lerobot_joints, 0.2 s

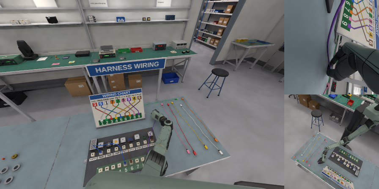R joints 112 32 44 73 -46 -155, -58 -742 814, -21 -83 -53, 96 -28 7, 2, tips 18 40 148, 22 69 151, 8 53 77, -13 50 68. Torso joints 673. Base. Head -85 42. Camera 38 -83 1661, 7 -74 -67, -100 -9 0
{"j1.pos": 111.9, "j2.pos": 32.1, "j3.pos": 43.6, "j4.pos": 72.8, "j5.pos": -46.2, "j6.pos": -155.2, "grip.pos": 2, "thumb_x.pos": 18.3, "thumb_y.pos": 39.6, "thumb_z.pos": 148.4, "index_x.pos": 21.8, "index_y.pos": 68.7, "index_z.pos": 150.6, "middle_x.pos": 8.2, "middle_y.pos": 53.3, "middle_z.pos": 76.5, "ring_x.pos": -13.3, "ring_y.pos": 50.0, "ring_z.pos": 68.4, "t1.pos": 673.4, "forward.pos": 0.0, "left.pos": 0.0, "turn_left.pos": 0.0, "pan.pos": -84.7, "tilt.pos": 41.9}

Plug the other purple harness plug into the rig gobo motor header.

{"j1.pos": 111.9, "j2.pos": 32.1, "j3.pos": 43.4, "j4.pos": 72.7, "j5.pos": -46.2, "j6.pos": -155.2, "grip.pos": 0, "thumb_x.pos": 20.8, "thumb_y.pos": 54.8, "thumb_z.pos": 143.9, "index_x.pos": 24.4, "index_y.pos": 53.2, "index_z.pos": 144.7, "middle_x.pos": 8.2, "middle_y.pos": 53.1, "middle_z.pos": 76.5, "ring_x.pos": -13.3, "ring_y.pos": 52.2, "ring_z.pos": 67.1, "t1.pos": 673.3, "forward.pos": 0.2, "left.pos": 0.0, "turn_left.pos": 0.0, "pan.pos": -84.6, "tilt.pos": 41.9}
